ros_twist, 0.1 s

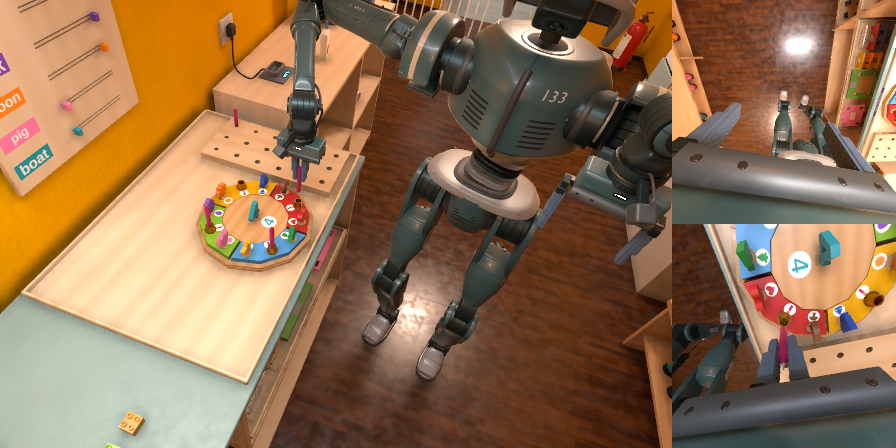R 271 -396 154, 0 -1 -100, 25 -97 0, 11. L 358 201 437, 0 0 -100, 0 -100 0, 110. Base. Camera 950 80 911, -59 -31 -75, -55 83 10

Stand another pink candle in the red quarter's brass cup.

right_twist: {linear: {x: 0.000, y: 0.000, z: 0.000}, angular: {x: 0.00, y: 0.00, z: 0.00}}
right_gripper: {position: 0.008}
left_twist: {linear: {x: 0.000, y: 0.000, z: 0.000}, angular: {x: 0.00, y: 0.00, z: 0.00}}
left_gripper: {position: 0.110}
cmd_vel: {linear: {x: 0.000, y: 0.000}, angular: {z: 0.00}}
